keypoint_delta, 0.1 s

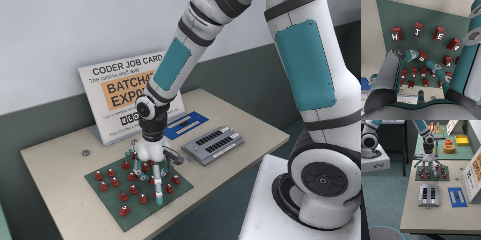R -52 572 558, 0 100 0, -100 0 7, 91, tips 0 -22 147, 112 -36 129, 12 17 147, -69 95 130, -112 -36 129. Camera 604, 3 55 84, 100 -6 0

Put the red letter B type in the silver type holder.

R500506499496500501505500501t500500500i500500500m500500500r500500500l500500500
